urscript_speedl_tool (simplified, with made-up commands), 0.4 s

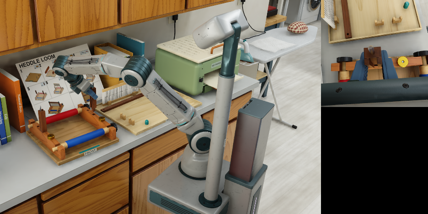R -265 844 1655, 47 79 40, 65 0 -76, 21. Base. Camera 1017, 2 47 88, 100 -5 0

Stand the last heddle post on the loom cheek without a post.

speedl(in_tool([-0.029, 0.000, 0.039, 0.01, 0.02, 0.01]), a=5)
rq_move(255)
set_base([0.000, 0.000, 0.000])
